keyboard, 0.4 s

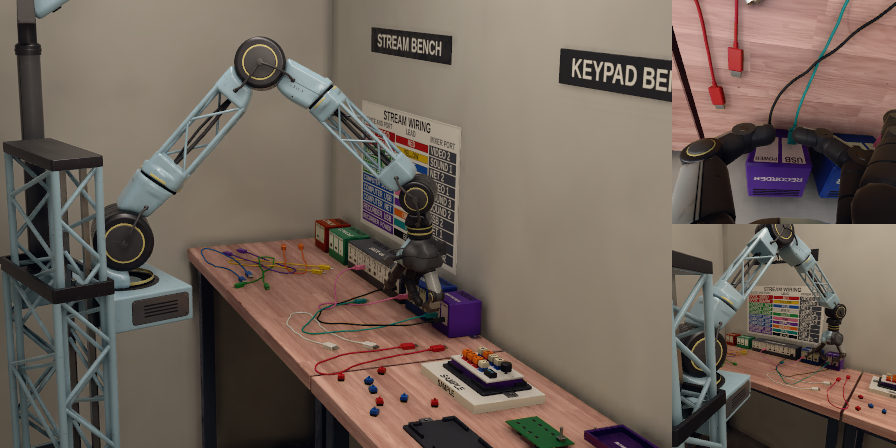R 211 749 2368, 7 100 7, -41 -3 91, 19, tips 0 -22 158, 30 125 157, 0 20 160, -30 122 160. Base. Camera 818, 0 23 97, 100 -1 0

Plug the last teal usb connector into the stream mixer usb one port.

> a48 r4 w76 k1 q16 j3 z5
